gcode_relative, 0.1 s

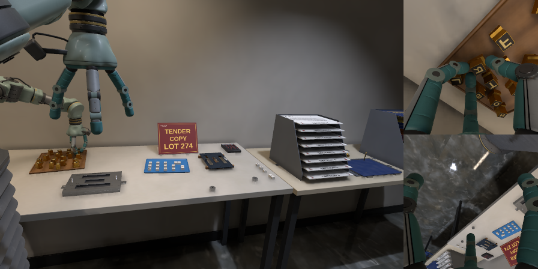R 420 -165 411, 0 0 -100, 0 100 0, 142, tips 0 -82 147, 71 41 147, -71 41 147. L 334 697 31, 0 0 -100, -30 -95 0, 22, tips 0 34 147, 10 -6 147, -10 -6 147. Base. Camera 415 -653 519, 42 86 -29, 90 -43 6

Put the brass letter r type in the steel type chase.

T2 G91 G1 X0.0 Y0.0 Z0.0 A0.0 B0.0 C0.0 S16.9
T2 M100 (thumb) 0.0 -7.5 0.0
T2 M100 (index) -4.0 1.9 -2.0
T2 M100 (middle) 4.0 1.9 -2.0
